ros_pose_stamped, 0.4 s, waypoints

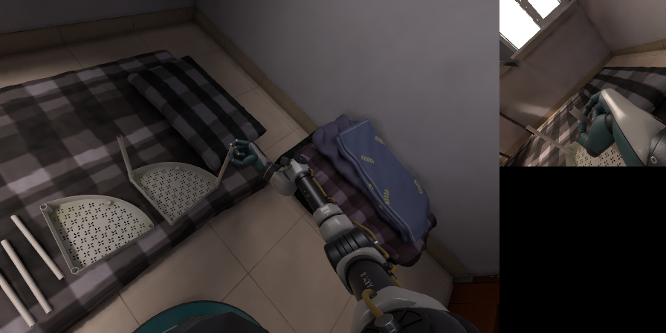R 597 -382 390, 48 85 -21, 87 -49 -1, 0, tips 17 36 105, 18 58 107, 6 45 63, -10 42 57, -20 38 54. Base. Head -36 35. Camera 299 -56 1021, 29 -49 -83, -51 -81 29
pose: {position: {x: 0.5967, y: -0.3817, z: 0.3896}, orientation: {x: -0.672, y: -0.389, z: -0.542, w: 0.321}}
gripper: {position: 0.0003}
thumb: {thumb_x: 0.0174, thumb_y: 0.0362, thumb_z: 0.1050}
index: {index_x: 0.0184, index_y: 0.0582, index_z: 0.1075}
middle: {middle_x: 0.0064, middle_y: 0.0447, middle_z: 0.0629}
ring: {ring_x: -0.0099, ring_y: 0.0424, ring_z: 0.0568}
little: {little_x: -0.0205, little_y: 0.0382, little_z: 0.0539}
base: {forward: 0.0000, left: 0.0000, turn_left: 0.000}
head: {pan: -0.635, tilt: 0.604}

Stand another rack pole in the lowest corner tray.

pose: {position: {x: 0.5947, y: -0.3800, z: 0.3799}, orientation: {x: -0.672, y: -0.389, z: -0.542, w: 0.323}}
gripper: {position: 0.0000}
thumb: {thumb_x: 0.0197, thumb_y: 0.0526, thumb_z: 0.0959}
index: {index_x: 0.0214, index_y: 0.0408, index_z: 0.0966}
middle: {middle_x: 0.0064, middle_y: 0.0447, middle_z: 0.0628}
ring: {ring_x: -0.0102, ring_y: 0.0420, ring_z: 0.0561}
little: {little_x: -0.0201, little_y: 0.0388, little_z: 0.0538}
base: {forward: -0.0001, left: 0.0001, turn_left: 0.000}
